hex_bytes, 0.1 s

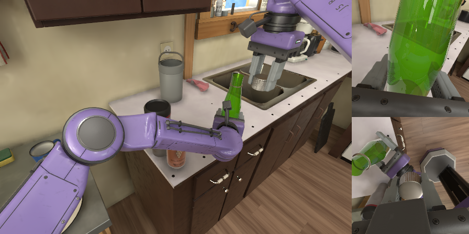R 219 198 417, 0 100 0, 56 0 -83, 38. L 202 389 540, 32 17 93, 95 0 -32, 68. Camera 1423, 0 60 80, 100 0 0

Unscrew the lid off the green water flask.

800800800800800800FFF7B77E083F800800800632
